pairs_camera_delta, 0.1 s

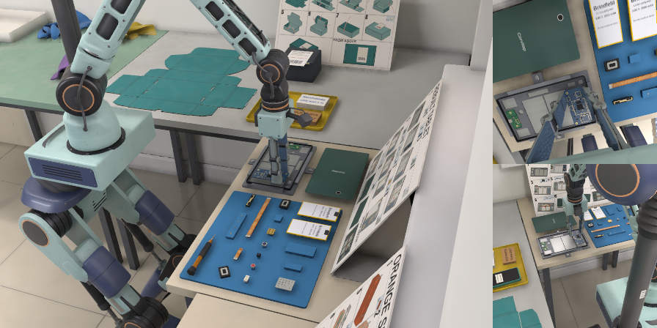R 85 16 1408, 9 83 55, -37 54 -76, 39. Base. Camera 1642, -8 -82 -57

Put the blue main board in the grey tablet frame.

position x=-1 y=+0 z=+7 rotation rx=+0.3 ry=-0.1 rz=+0.1 grip=-2
